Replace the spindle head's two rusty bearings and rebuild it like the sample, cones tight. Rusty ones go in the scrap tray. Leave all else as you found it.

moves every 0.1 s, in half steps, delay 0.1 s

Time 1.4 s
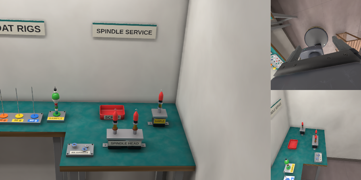C528 R401646419501600500510500400110e319576438

hold
B503501502
B512505508
B524510515
B535515523
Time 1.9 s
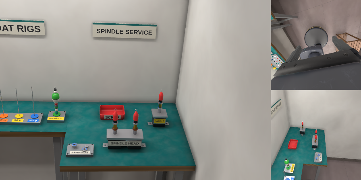C528 R404646422501600500512500401110e321576439

B543519529
B550522533
B555524536
B557525538
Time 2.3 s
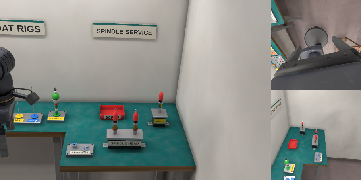C528 R424646442501600500521500402110e338576450

B557526539
B553524536
B549522533
B542519528
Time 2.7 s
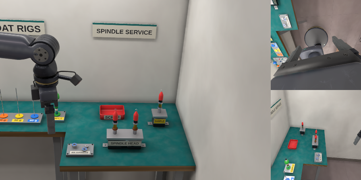C528 R445646469501600500532500405110e359576468

B533515522
B522509515
B511504507
hold
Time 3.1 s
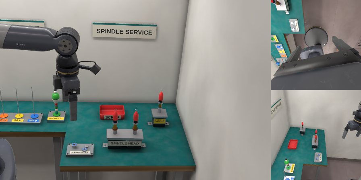C528 R455646485500600500537499407110e371576479

hold
hold
hold
R505502508500504500497
